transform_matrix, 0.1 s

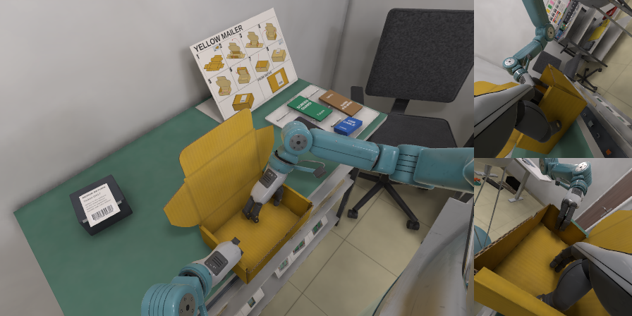R 447 -143 818, 1 -2 -100, 15 99 -1, 60, tips 15 9 124, 21 84 125, 4 84 125. L 415 29 835, 31 -25 -92, 0 96 -27, 3, tips 15 -41 121, 22 -58 124, 4 -60 123. Base. Camera 179 178 1471, 52 -45 -73, -71 -71 -6
right matrix: -0.989 0.148 0.008 0.447 0.148 0.989 -0.016 -0.143 -0.011 -0.014 -1.000 0.818; gripper: 0.060; thumb: 0.015 0.009 0.124; index: 0.021 0.084 0.125; middle: 0.004 0.084 0.125
left matrix: -0.951 0.000 0.308 0.415 -0.082 0.964 -0.253 0.029 -0.297 -0.266 -0.917 0.835; gripper: 0.003; thumb: 0.015 -0.041 0.121; index: 0.022 -0.058 0.124; middle: 0.004 -0.060 0.123
base: 0.000 0.000 0.000

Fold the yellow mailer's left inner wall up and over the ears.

right matrix: -0.989 0.145 -0.010 0.444 0.146 0.988 -0.057 -0.147 0.002 -0.057 -0.998 0.815; gripper: 0.059; thumb: 0.016 0.010 0.124; index: 0.021 0.084 0.126; middle: 0.005 0.082 0.126
left matrix: -0.951 -0.004 0.308 0.418 -0.087 0.963 -0.257 0.028 -0.296 -0.271 -0.916 0.833; gripper: 0.000; thumb: 0.020 -0.059 0.113; index: 0.020 -0.043 0.117; middle: 0.005 -0.047 0.116
